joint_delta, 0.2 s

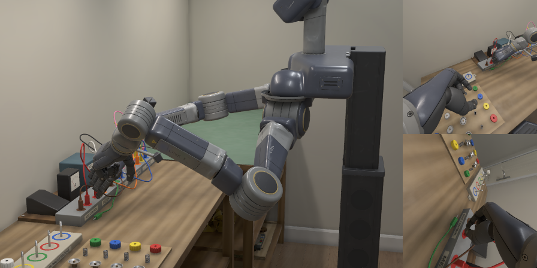R joints 2 77 -87 51 86 -38 -55, 647 112 70, 50 -1 -86, 1 100 -1, 0, tips 15 41 122, 17 54 123, 6 43 73, -10 40 64, -21 39 58. L joints 80 70 -53 81 98 -91 -3, 458 402 231, -9 -49 -87, -99 17 0, 14, tips 14 -26 124, 15 -67 125, 7 -43 74, -10 -40 66, -21 -39 60. Torso joints 586. Base. Camera -70 1728 681, 23 -94 -24, -97 -24 0

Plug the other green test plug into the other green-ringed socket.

R479483506471505513479501t500496501i499504501m500500502r500500501l500500501 L500499500502500500500499t500500500i500500500m500500500r500500500l500500500 T501 B500500500
